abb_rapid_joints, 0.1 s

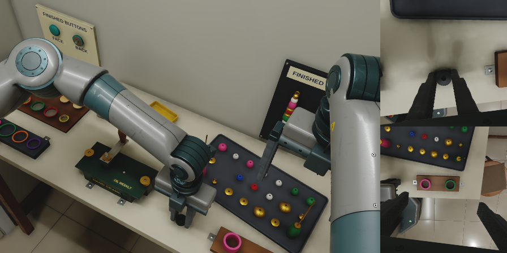R joints 143 57 -115 86 -64 113 -153, 523 -475 292, 0 0 -100, 0 -100 0, 128. L joints 113 -21 -107 74 119 -73 93, 481 -270 15, 0 0 -100, 10 -99 0, 28. Torso joints 560. Camera 136 -456 822, 57 32 -76, 55 -83 7
T_ROB_R: MoveAbsJ [143.0,57.5,-114.9,85.8,-64.3,112.8,-152.7], vmax, fine, tool0;
T_ROB_R: g_MoveTo 128.0;
T_ROB_L: MoveAbsJ [113.0,-20.8,-107.2,73.8,118.9,-73.2,93.0], vmax, fine, tool0;
T_ROB_L: g_MoveTo 28.0;
Set_torso [559.6];

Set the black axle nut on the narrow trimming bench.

T_ROB_L: MoveAbsJ [113.0,-20.8,-107.2,73.8,118.9,-73.3,93.0], vmax, fine, tool0;
T_ROB_L: g_MoveTo 45.5;
